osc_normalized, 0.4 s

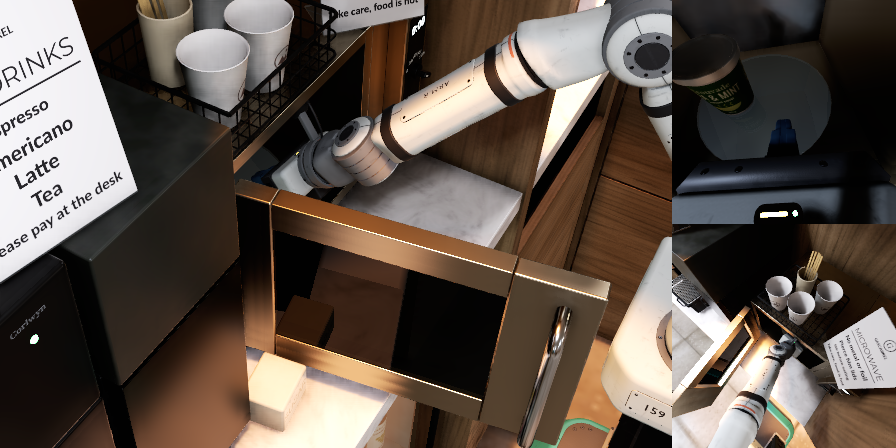R 218 -656 38, -5 -77 -64, -100 7 -1, 0. Camera 1038 -76 970, -61 -34 -71, -51 86 3

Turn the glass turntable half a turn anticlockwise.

[0.513, -0.054, -0.053, -0.003, 0.004, 0.177, 1.00]
